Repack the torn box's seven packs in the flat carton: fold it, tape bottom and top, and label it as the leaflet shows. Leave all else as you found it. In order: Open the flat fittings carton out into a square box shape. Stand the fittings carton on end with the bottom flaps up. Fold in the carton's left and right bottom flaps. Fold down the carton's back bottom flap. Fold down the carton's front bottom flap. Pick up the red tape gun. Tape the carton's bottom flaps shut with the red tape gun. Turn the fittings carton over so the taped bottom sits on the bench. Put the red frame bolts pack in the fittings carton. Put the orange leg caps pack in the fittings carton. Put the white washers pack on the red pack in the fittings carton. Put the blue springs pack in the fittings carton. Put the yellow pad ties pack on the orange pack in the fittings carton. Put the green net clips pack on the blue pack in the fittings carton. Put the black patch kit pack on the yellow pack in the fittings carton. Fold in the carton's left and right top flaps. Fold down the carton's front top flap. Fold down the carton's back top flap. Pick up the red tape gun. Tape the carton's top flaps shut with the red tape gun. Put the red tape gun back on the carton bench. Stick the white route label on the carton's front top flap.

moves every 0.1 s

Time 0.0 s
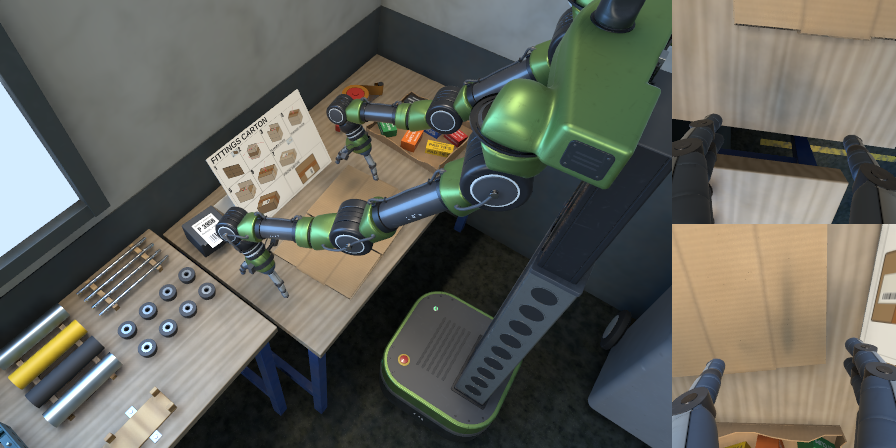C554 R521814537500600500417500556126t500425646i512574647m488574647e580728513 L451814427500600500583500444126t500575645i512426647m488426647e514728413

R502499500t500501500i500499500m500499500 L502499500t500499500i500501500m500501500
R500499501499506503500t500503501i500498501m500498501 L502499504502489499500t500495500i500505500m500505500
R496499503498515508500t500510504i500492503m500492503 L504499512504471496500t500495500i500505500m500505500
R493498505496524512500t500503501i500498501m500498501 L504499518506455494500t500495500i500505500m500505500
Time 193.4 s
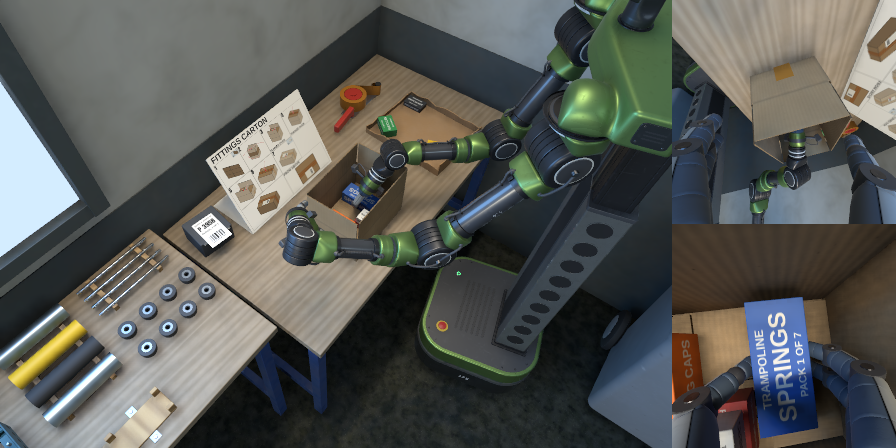C554 R525830516481595526562491578050t500463645i512530647m488530647e633773530 L491777450536578552441475577126t500575646i512426647m488426646e565759423

Rt500501500i500499500m500499500
Rt500499500i500502500m500502500
Rt500497500i500503500m500503500
Rt500496500i500504500m500504500
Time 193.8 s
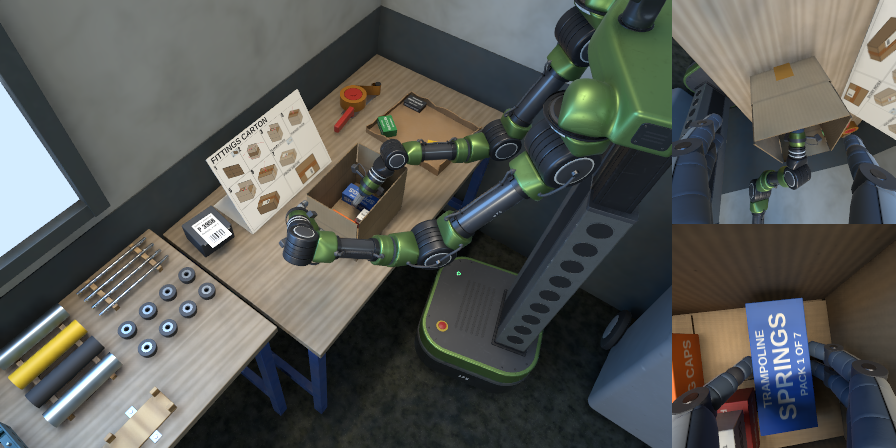C554 R525829516481595526562492578054t500461645i512532647m488533647e632773530 L491777450536578552441475577126t500575646i512426647m488426646e565759423

Rt500496500i500507500m500507500
Rt500499500
Rt500502500
R501489501t500502500i500501499
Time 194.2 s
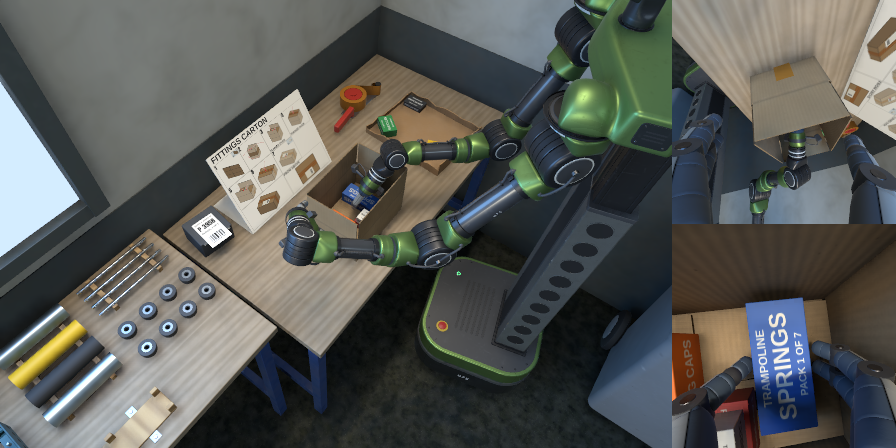C554 R525829516481595526562491578063t500459645i512539647m488539647e632773530 L491777450536578552441475577126t500575646i512426647m488426646e564759423

R501471501
R501450501
R501434500
R502424500
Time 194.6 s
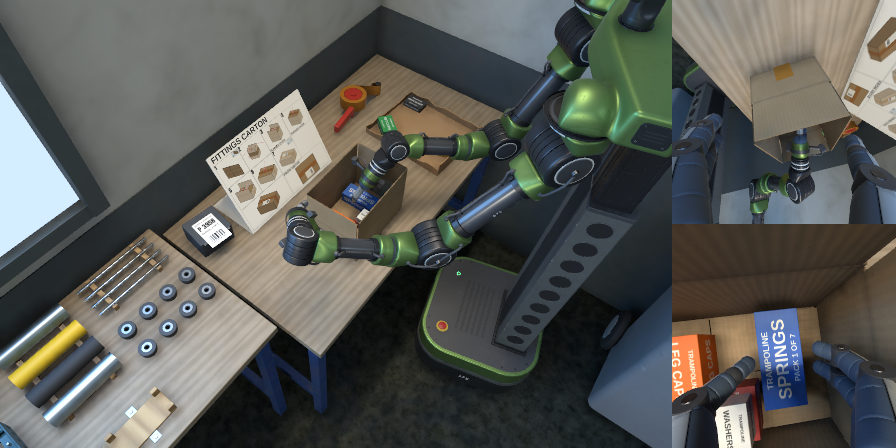C554 R525818516481595526562492578062t500460645i512539646m488539647e632773530 L491777450536578552441475577126t500575646i512426647m488426646e564759423

R502418500
R505418502
R509422504
R519434511501499499500
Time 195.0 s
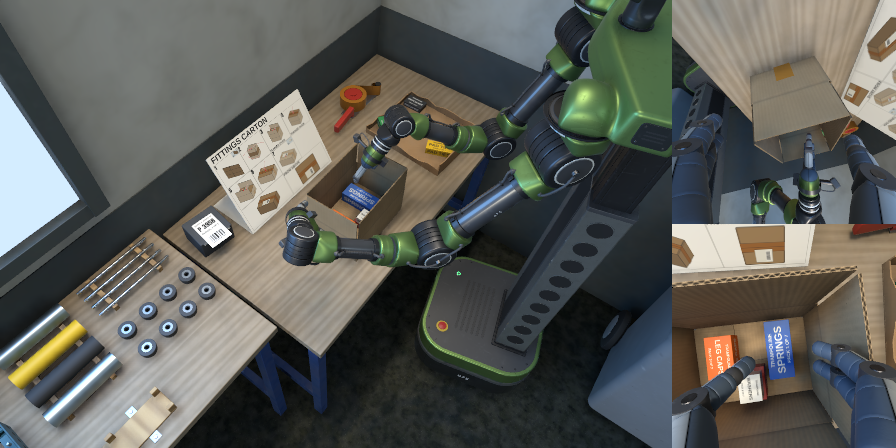C554 R526793516480595526562492578062t500460645i512539646m488539647e627771529 L491777450536578552441475577126t500575646i512426647m488426646e564759423

R531448518
R545466527501497499500
R556482536500496500500
R563495543500495500500
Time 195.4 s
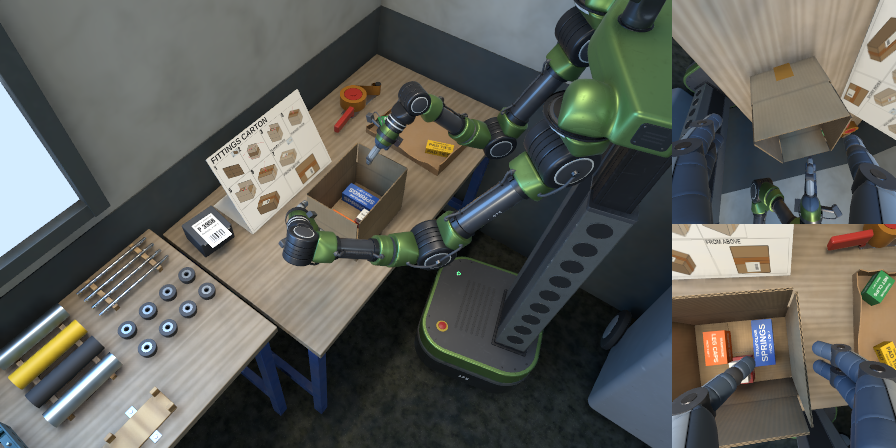C554 R535780521480595526560491579062t500460645i512539646m488539647e630773531 L491777450536578552441475577126t500575646i512426647m488426646e564759423

R567506548500494500500
R567514551500493499500
R566522552501492499500
R564527552501492499500
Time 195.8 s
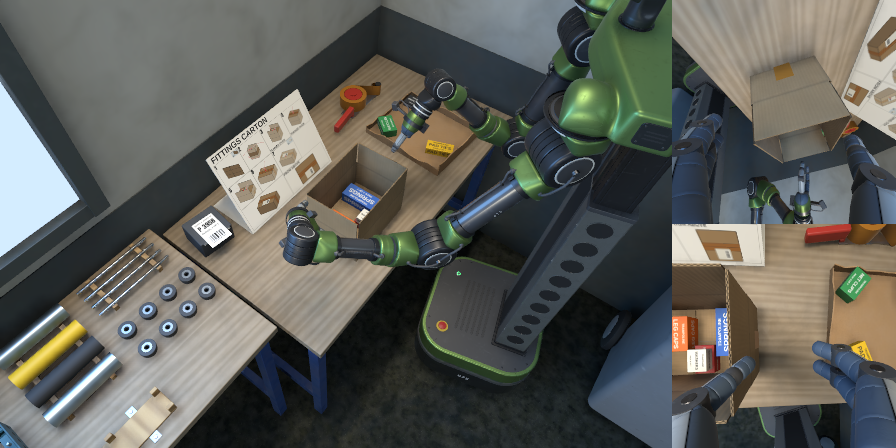C554 R557782538478595524554491584062t500460645i512539646m488539647e649778536 L491777451536578552441475577126t500575646i512426647m488426646e564759423

R562532552501492499500
R560535553501492499500
R558539553500492499500
R556541552501491500500
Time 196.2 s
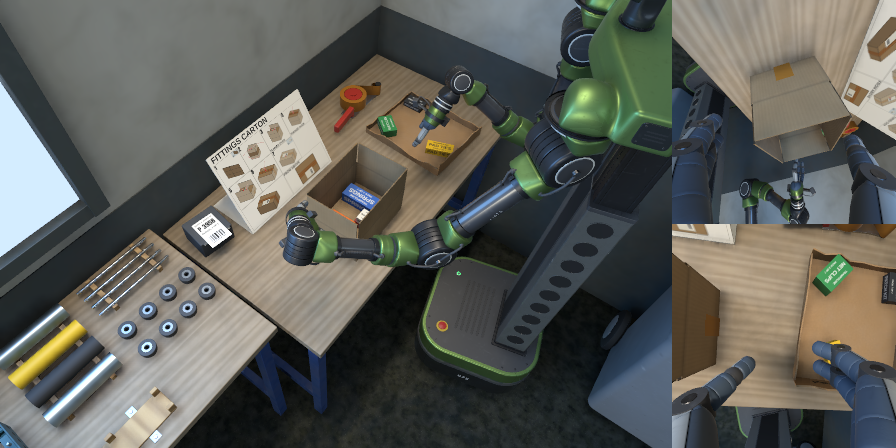C554 R576793555476595522546491588062t500460645i512539646m488539647e669779533 L491777450535578552441475577126t500575646i512426647m488426646e564759423

R555543552500491500500
R553542550501491500500
R550541548501492499500
R543536541501493499500
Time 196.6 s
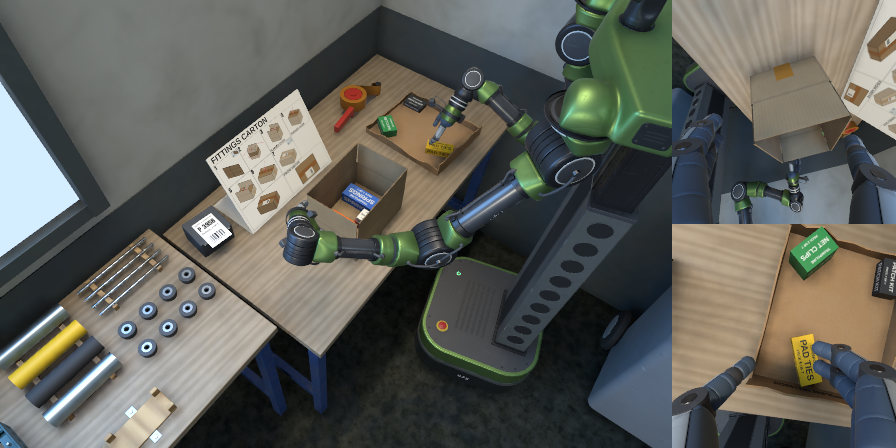C554 R590804569474595520538491592062t500460645i512539646m488539647e677777524 L491777450535578552441475577126t500575646i512426647m488426646e564759423

R534528532501494499500
R522518522
R512510512
R506504505
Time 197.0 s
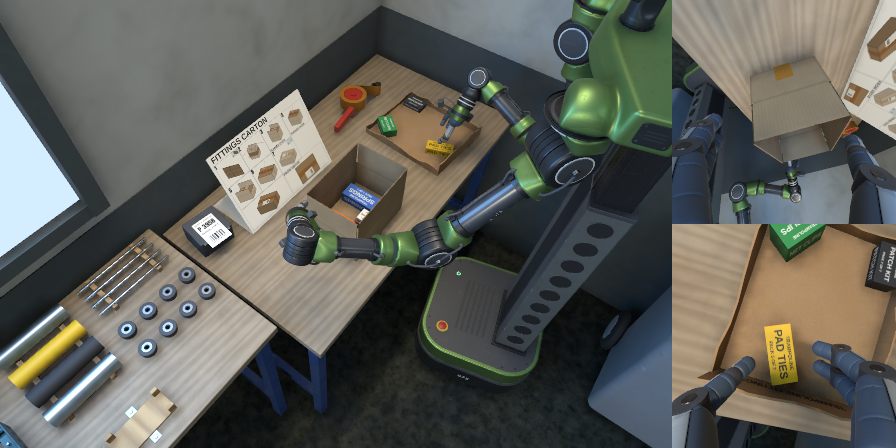C554 R601813579473595519532490594062t500460645i512539646m488539647e675777521 L491777451535578552441475577126t500575646i512426647m488426646e564759423

R503501502500500500500
hold
hold
hold
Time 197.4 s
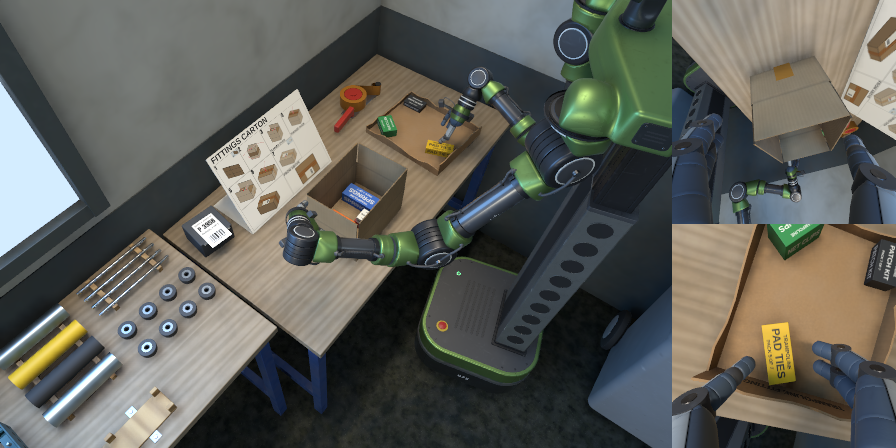C554 R601814580473595519532490594062t500460645i512539646m488539647e675777520 L491777451536578552441475577126t500575646i512426647m488426646e564759423

hold
hold
R500500500
R500501500
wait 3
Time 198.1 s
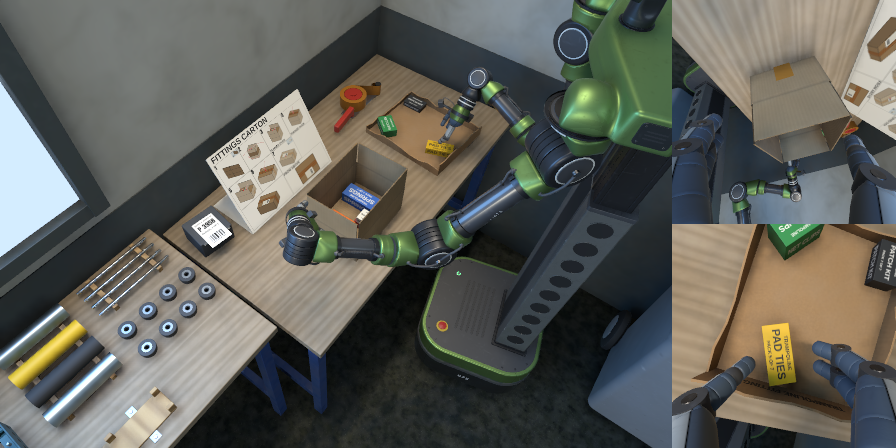C554 R601814580473595519532490594062t500460645i512539646m488539647e675777521 L491777451536578552441475577126t500575646i512426647m488426646e564759423

R501516499i500501500
R501532498500499500500
R501543497
R501543498
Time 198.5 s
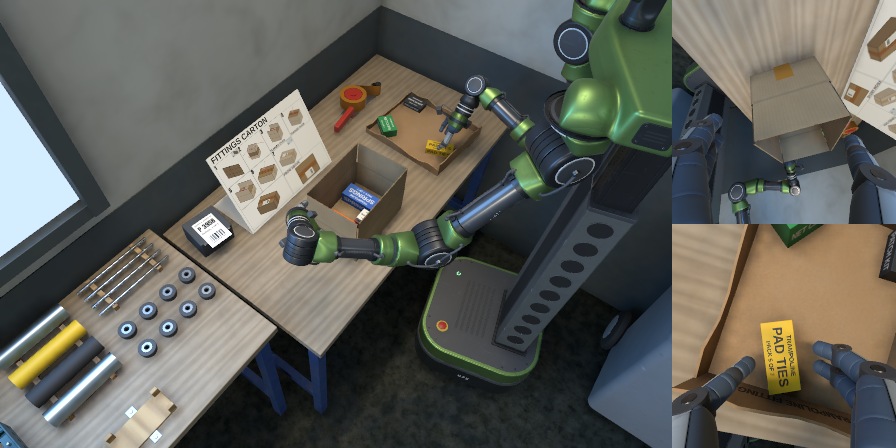C554 R601823579473595519531490594062t500460645i512539646m488539647e676777520 L491777450535578552441475577126t500575646i512426647m488426646e564759423

R501537499
R502529499
R502519500
hold
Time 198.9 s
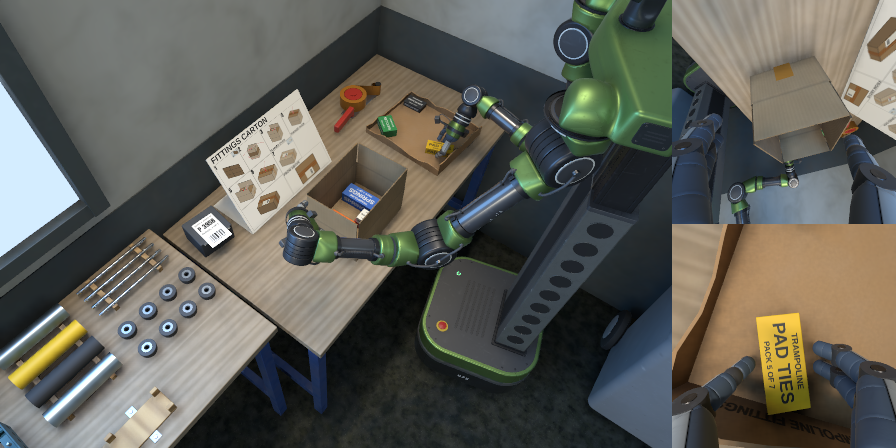C554 R601832579473595519531490594062t500460645i512539646m488539647e677776519 L491777451535578552441475577126t500575646i512426647m488426646e564759423

hold
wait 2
Rt500504500i500496500m500496499
Rt500505500i500495500m500495499
Rt500505500i500495500m500495500
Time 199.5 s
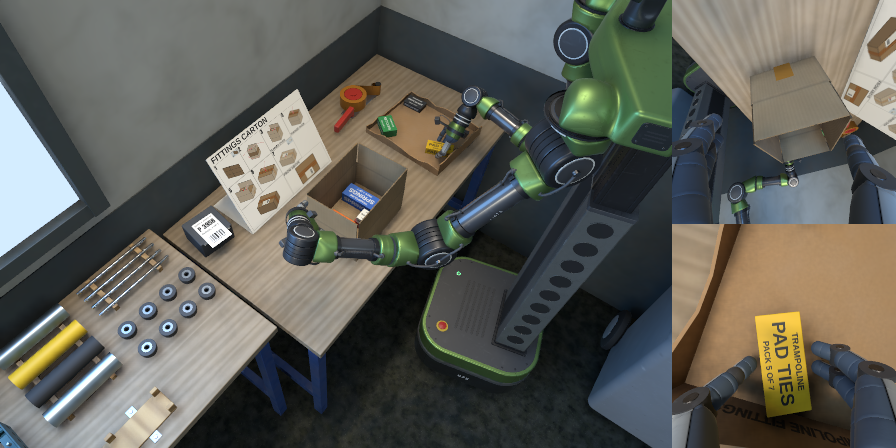C554 R601833579473595519531490594058t500462645i512538646m488537646e677776519 L491777451536578552441475577126t500575646i512426647m488426646e564759423

Rt500505500i500495500m500495500
Rt500505500i500495500m500495500
Rt500505500i500495500m500495500
Rt500505500i500495500m500495500
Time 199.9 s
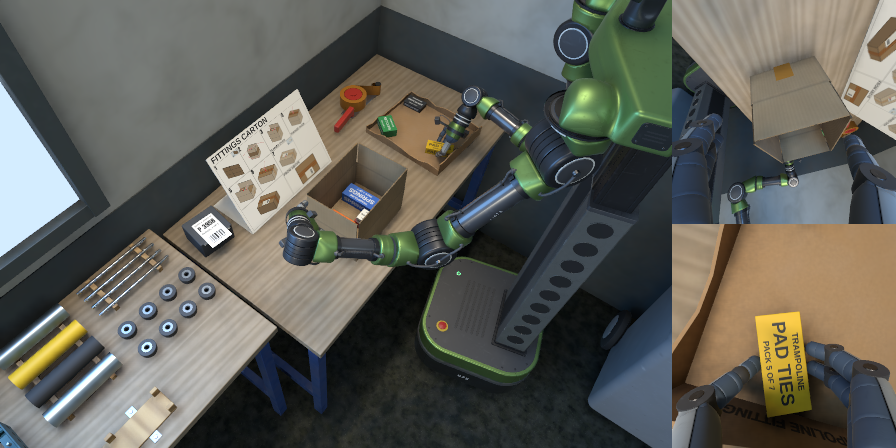C554 R601832579473595519531490594047t500468645i512532646m488532646e677776519 L491777451535578552441475577126t500575646i512426647m488426646e564759423

Rt500505500i500495500m500495500
Rt500501500i500500501m500499500
Rt500504499i500497499m500497499
Rt500508498i500494499m500494499
Rt500511497i500492498m500492498
hold
Rt500511497i500491498m500491498
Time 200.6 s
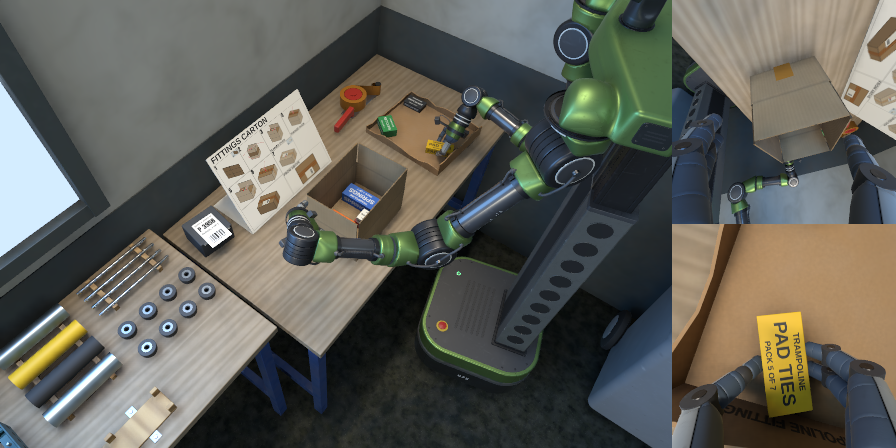C554 R601833579473595519531490594040t500471645i512529647m488529646e677776519 L491777451536578552441475577126t500575646i512426647m488426646e564759423

Rt500510498
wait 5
R501498500
R501494500
R501487500
R501476500
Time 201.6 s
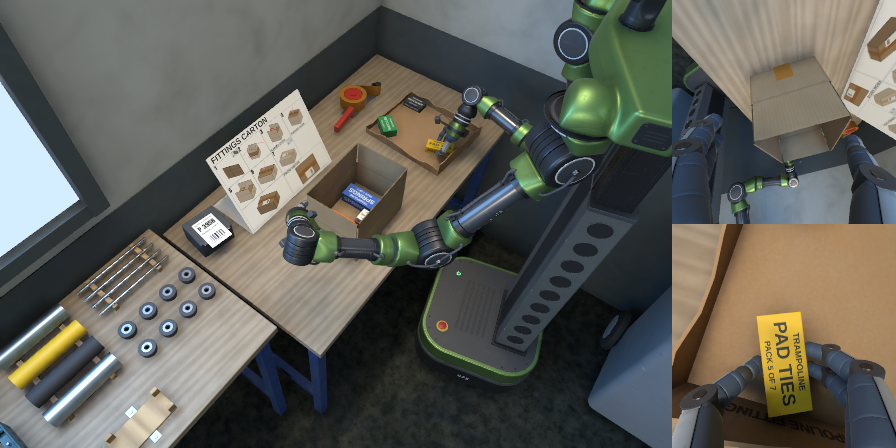C554 R601831579473595519531490594040t500471645i512529646m488529646e677776519 L491777451536578552441475577126t500575646i512426647m488426646e564759423

R501465500
R500455500
R501452500
R501463500
